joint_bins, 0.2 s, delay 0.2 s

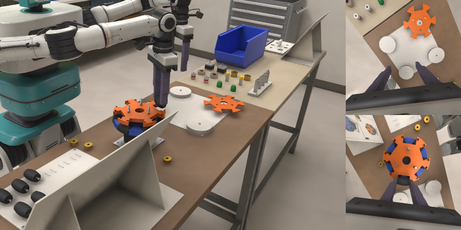R joints 102 -15 -88 47 -81 97 6, 492 112 1027, 0 0 -100, -83 55 0, 43. L joints 125 69 -109 105 -75 101 -82, 409 373 1052, 0 0 -100, 89 -46 0, 87. Torso joints 358. Base. Camera 1008 -764 1520, -41 78 -48, 87 49 6

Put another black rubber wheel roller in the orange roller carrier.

126 129 127 130 127 126 129 67 128 128 128 128 128 128 128 173 128 128 128 128
